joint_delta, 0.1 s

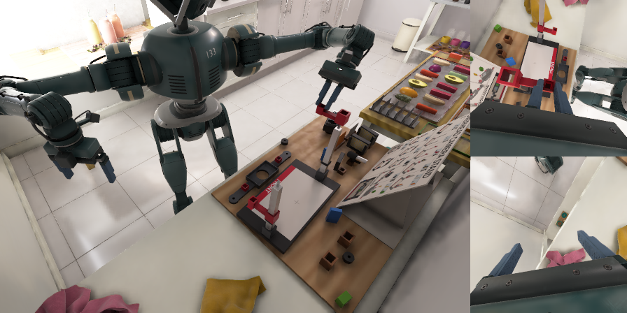R joints 117 82 -101 119 101 -102 67, 350 -371 1018, 1 0 -100, 50 87 0, 110. L joints 113 89 -91 110 124 -81 138, 391 332 1082, 24 -57 -79, -92 -40 0, 21. Torso joints 359. Base. Camera 912 -192 1544, -64 28 -71, 39 92 0

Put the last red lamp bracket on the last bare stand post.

L484509492510493519488491
